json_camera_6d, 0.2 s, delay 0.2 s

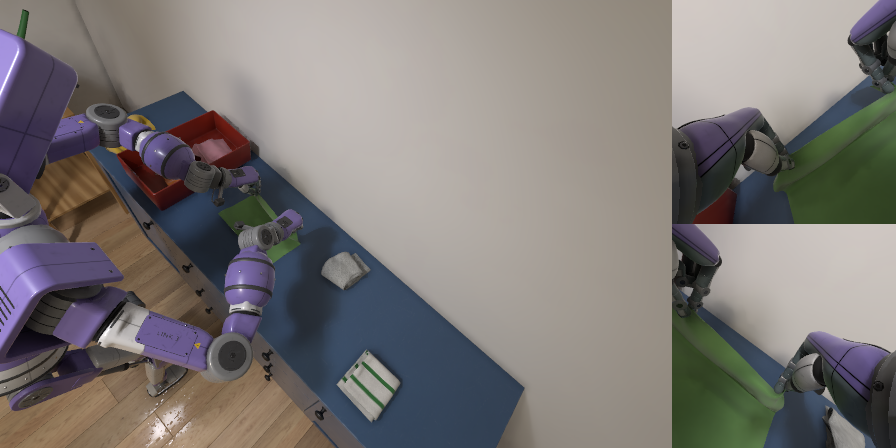R -143 15 1066, 5 31 95, 63 -75 21, 0, tips 6 50 123, 19 37 120, 6 47 63, -10 43 56. L -270 -110 1119, 11 36 93, -81 57 -13, 0, tips 18 -41 125, 17 -51 126, 6 -45 63, -10 -43 56. Base. Camera 1000, 16 -53 -83
{"right": {"position": [-0.143, 0.015, 1.066], "rotation": [-0.778, -0.585, 0.230, 0.627, -0.750, 0.213], "gripper": 0.000, "thumb": [0.006, 0.050, 0.123], "index": [0.019, 0.037, 0.120], "middle": [0.006, 0.047, 0.063], "ring": [-0.010, 0.043, 0.056]}, "left": {"position": [-0.270, -0.110, 1.119], "rotation": [0.578, 0.734, -0.356, -0.809, 0.573, -0.133], "gripper": 0.000, "thumb": [0.018, -0.041, 0.125], "index": [0.017, -0.051, 0.126], "middle": [0.006, -0.045, 0.063], "ring": [-0.010, -0.043, 0.056]}, "base": [0.000, 0.000, 0.000]}

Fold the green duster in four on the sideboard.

{"right": {"position": [-0.162, 0.032, 1.060], "rotation": [-0.776, -0.590, 0.225, 0.626, -0.764, 0.155], "gripper": 0.000, "thumb": [0.017, 0.069, 0.115], "index": [0.021, 0.028, 0.115], "middle": [0.007, 0.045, 0.063], "ring": [-0.010, 0.042, 0.056]}, "left": {"position": [-0.289, -0.093, 1.115], "rotation": [0.577, 0.737, -0.352, -0.802, 0.594, -0.071], "gripper": 0.000, "thumb": [0.017, -0.064, 0.115], "index": [0.021, -0.028, 0.115], "middle": [0.006, -0.044, 0.064], "ring": [-0.010, -0.043, 0.056]}, "base": [0.000, 0.000, 0.000]}
